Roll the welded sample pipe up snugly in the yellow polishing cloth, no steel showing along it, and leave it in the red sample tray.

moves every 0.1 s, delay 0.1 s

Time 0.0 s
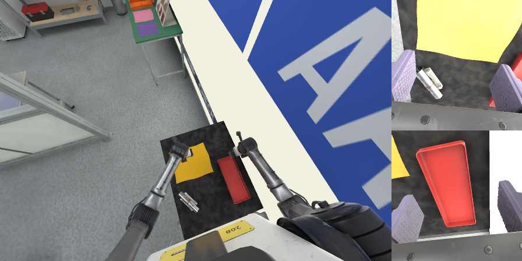C569 R571717299500600500595500531094e603653225 L482713291500600500595500531094e448657217

hold
B499500503
B495500511
B490500524
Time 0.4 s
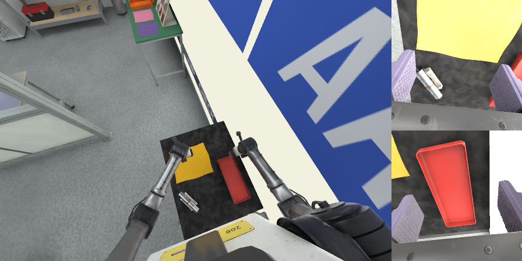C569 R571717299500600500595500531094e603653225 L481713291500600500595500531094e448657217

B484500536
B480500547
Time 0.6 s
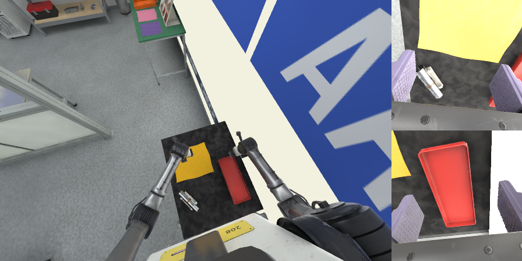C569 R567712296500600500595500532094e599648223 L478708288500600500595500532094e445652214

B475501557
B471503565
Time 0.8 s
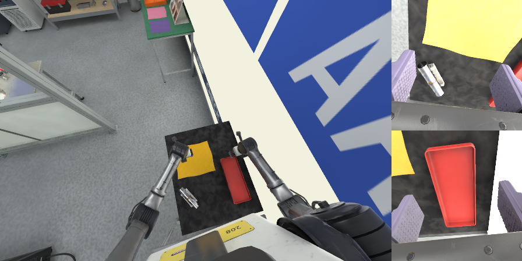C569 R567717294500600500595500533094e600653221 L478713286500600500595500533094e445657211

B468505572
B466506577
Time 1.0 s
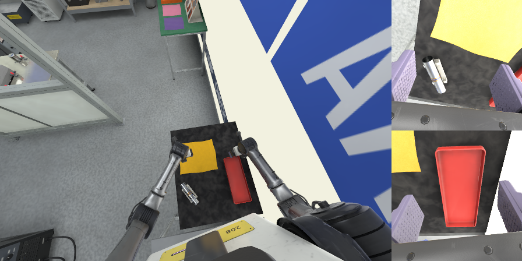C568 R565716295500600500594500534094e599652222 L476712285500600500594500534094e444656210

B464508581
B464511582
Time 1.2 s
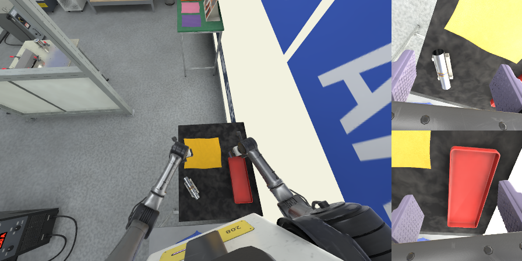C568 R572716294500600500594500534094e605652222 L483711285500600500594500534094e451656206

B465513582
B467514580
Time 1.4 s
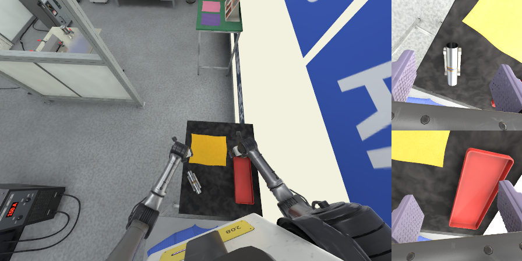C569 R565717292500600500594500534094e599653220 L476713282500600500594500534094e445657207

B470515576
B474516569
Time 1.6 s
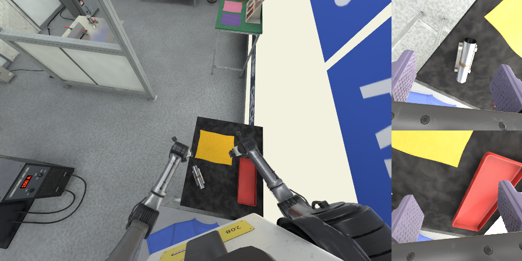C569 R567717294500600500595500531094e597653221 L477712287500600500595500531094e442657210

B477515562
B481513553
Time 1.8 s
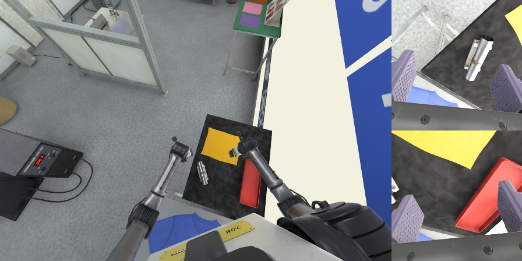C569 R565716291500600500594500533094e598652219 L476711282500600500594500533094e444656208

B486511543
B491509532
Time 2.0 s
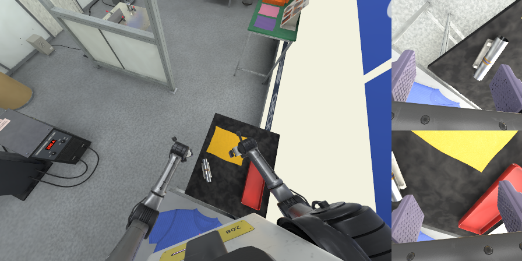C569 R570718296500600500595500531094e601654223 L480714288500600500595500531094e446658212

B494506519
B497502508
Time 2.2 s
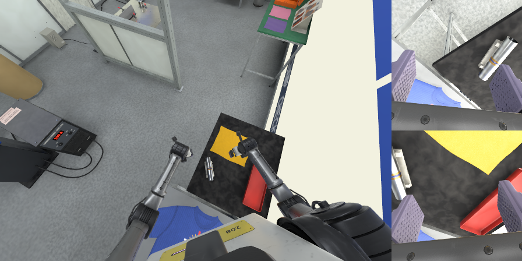C569 R563718294500600500595500533094e596654221 L474714285500600500595500533094e441658211

hold
hold
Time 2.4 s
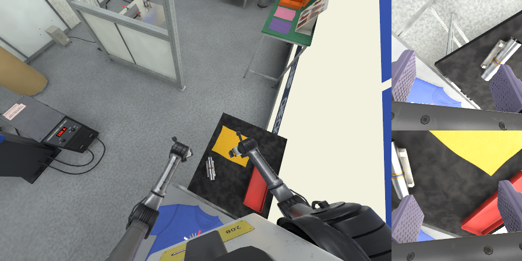C568 R569720299500600500595500532094e601656226 L479715291500600500595500532094e446660217

hold
hold
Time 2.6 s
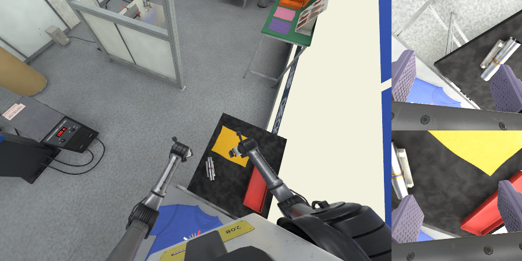C568 R569720299500600500595500531094e601656226 L480715292500600500595500531094e446660217

hold
hold
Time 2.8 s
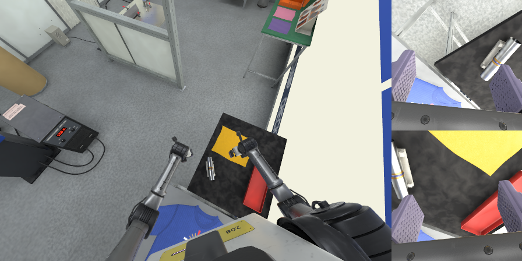C568 R569720299500600500595500532094e601656226 L480715291500600500595500532094e446660217

R481501489500503500480
R461502478500506500500
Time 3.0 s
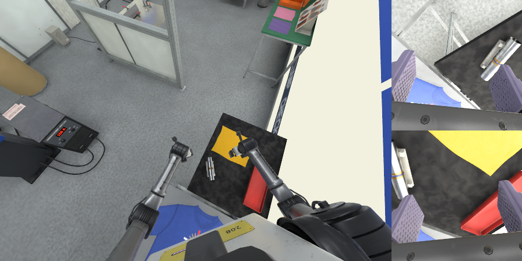C568 R569720299500600500595500532094e601656226 L480715291500600500595500532094e446660217

R448503472500508500500
R450502473500508500500
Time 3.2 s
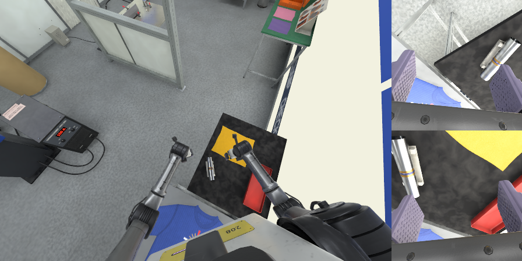C568 R562720295500600500596500528094e596657223 L480715291500600500595500532094e446660217

R452501473500508500500
R452502473500508500500
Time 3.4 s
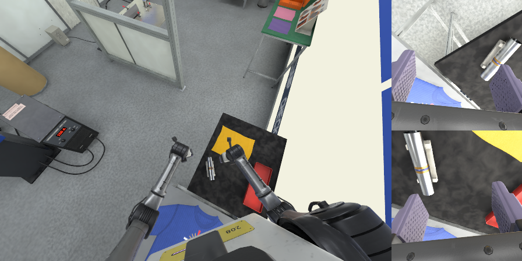C568 R549720288500600500598500521076e589659219 L480715291500600500595500532094e446660217

R451502473500508500500
R454502475500508500500
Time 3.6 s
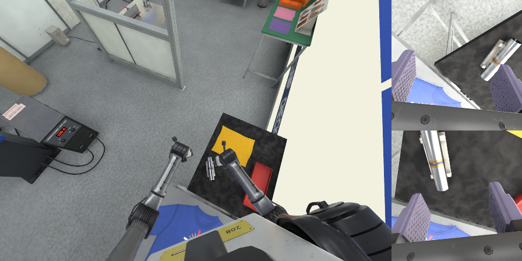C568 R539721282500600500599500515074e583660214 L480715291500600500595500532094e446660217

R471501483
R489501494
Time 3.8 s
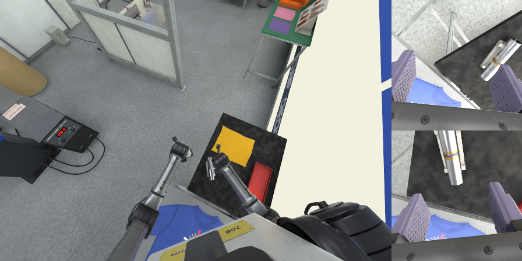C568 R530721277500600500600500509074e575660211 L479715291500600500595500532094e446660217

hold
hold
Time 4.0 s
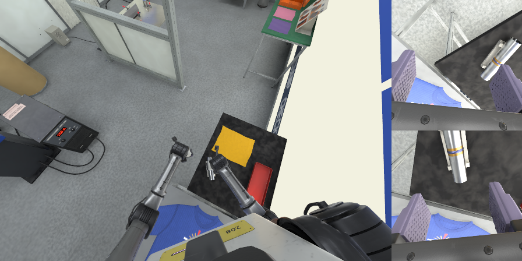C568 R529721277501600500600499509074e573660209 L480715291500600500595500532094e446660217

hold
R501503500e500504499 L500504500e500504500
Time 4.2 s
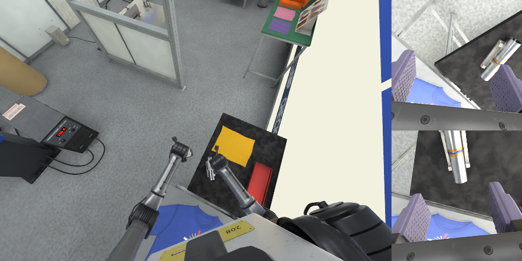C568 R529721277500600500600500509074e573660210 L479715291500600500595500532094e446660217

R501510500e500510499 L500510500e500510500
R500518500e500517500 L500518500e500517500
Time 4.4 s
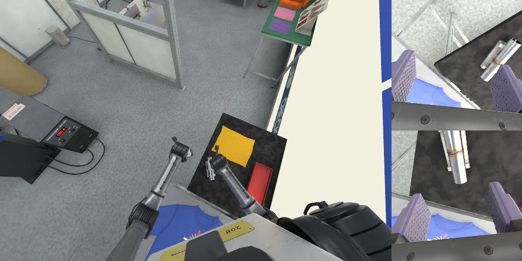C568 R529722277500600500600500509074e573660210 L480716291500600500595500532094e446660217

R500523500e500521501 L500523500e500521500
R500527500e500523501 L500527500e501522500
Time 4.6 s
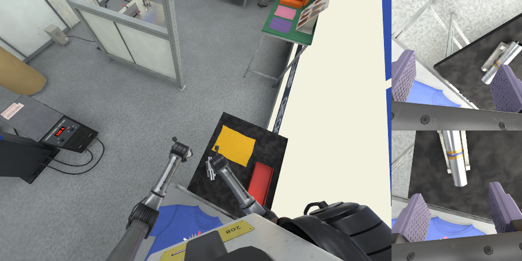C569 R528721272500600500599500510074e573659205 L478716286500600500595500532094e446658212

R500526500e500522500 L500526500e501522500
R500523500e500522500 L500523500e500522500
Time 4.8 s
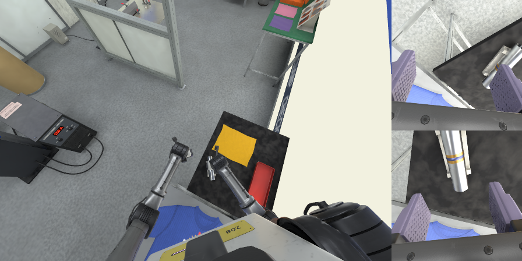C569 R531721272500600500600500508074e574657204 L482715287500600500595500530094e448657213

R500521500e500522500 L500521500e500522500
R500521500e500522500 L500521500e500522500
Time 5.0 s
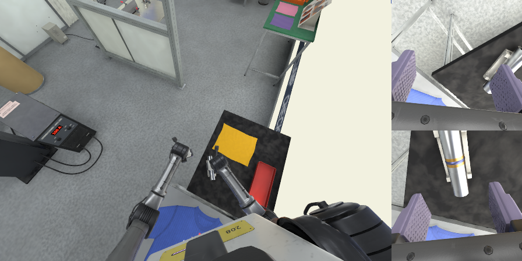C569 R525721273500600500600500510074e570657206 L476715287500600500595500532094e443656213

R500522499e500522500 L500522500e500522500
R500522500e500522500 L500522500e500522500
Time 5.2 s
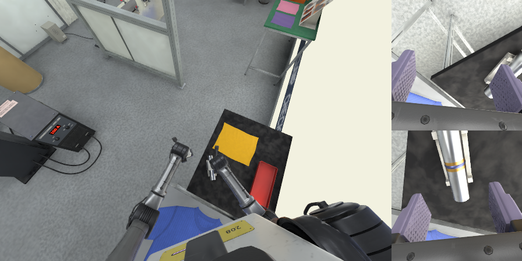C568 R526722277500600500599500510074e571658210 L477716291500600500595500532094e444657217

R500521500e500522500 L500521500e500522500
R500521500e500522500 L500521500e500522500
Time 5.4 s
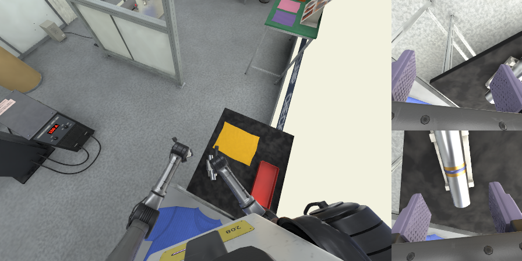C569 R525719272500600500600500509074e569655205 L476713287500600500595500531094e443654213

R500520500e500522499 L500520500e500522500
R500516500e501521499 L500516500e499522500
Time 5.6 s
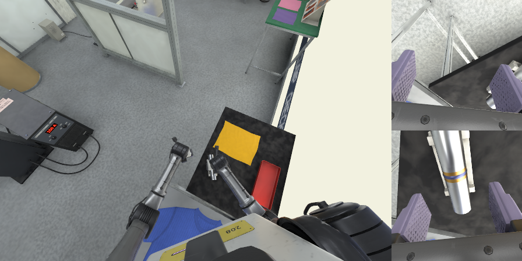C569 R531722273500600500599500511074e576659207 L482716287500600500594500533094e450658212

R500509500e501514499 L500509500e499515500
hold
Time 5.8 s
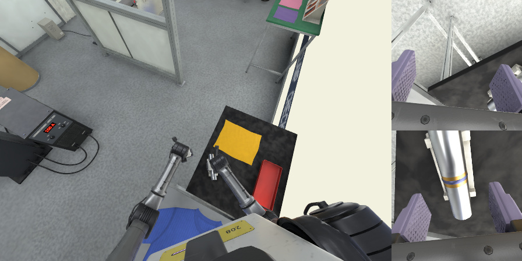C568 R527718272500600500600500509074e571656205 L478713287500600500595500531094e444656213

hold
hold
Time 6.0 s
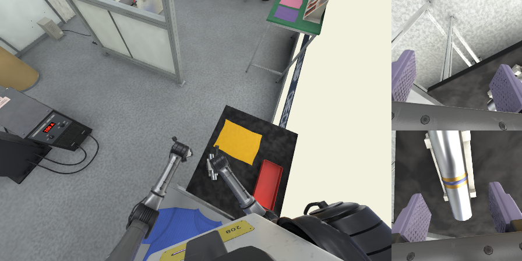C569 R526720273500600500600500508074e569659205 L477714288500600500595500531094e443659214

hold
R500502500500500500488
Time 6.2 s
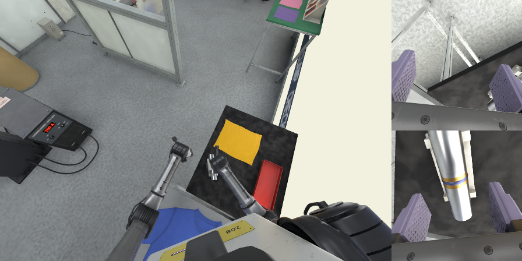C569 R526720273500600500600500508074e569659205 L476714288500600500595500531094e443659214

R499514501
R498527502500501501500
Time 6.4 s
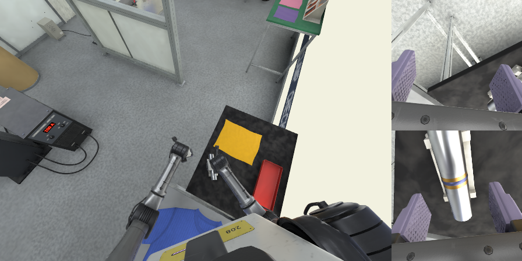C569 R526721273500600500600500508074e569659205 L477714288500600500595500531094e443659214

R498533502
R499532502
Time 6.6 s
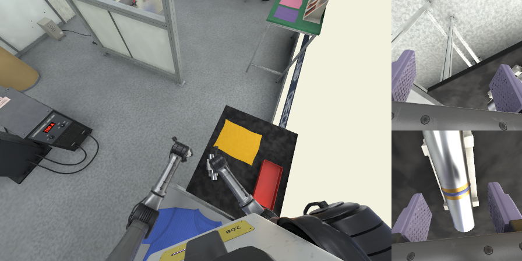C569 R525728273500600500600500508068e569660207 L476714288500600500595500531094e443659214

R499525501
R499518500
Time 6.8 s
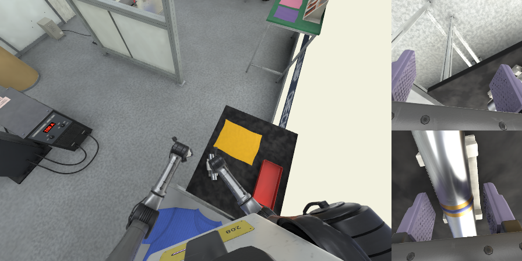C569 R525734274500600500600500508062e567660208 L477714288500600500595500531094e443659214

R500509500
hold
